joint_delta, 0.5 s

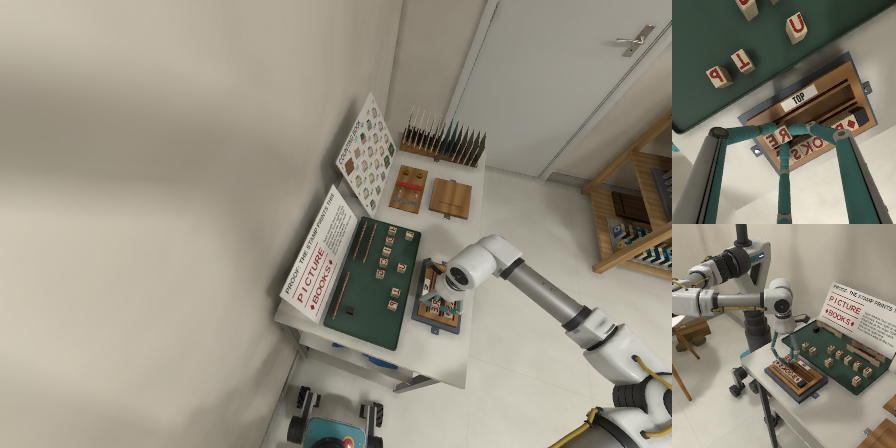R joints 119 57 -110 107 -84 83 -64, 524 -237 52, 5 -2 -100, 38 -93 4, 23, tips 0 -20 200, 12 7 198, -18 11 200. Torso joints 227. Camera 186 6 936, 53 11 -84, 20 -98 -1

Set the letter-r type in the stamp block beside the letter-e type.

R504500503500504506500508t500496500i504502501m496502500
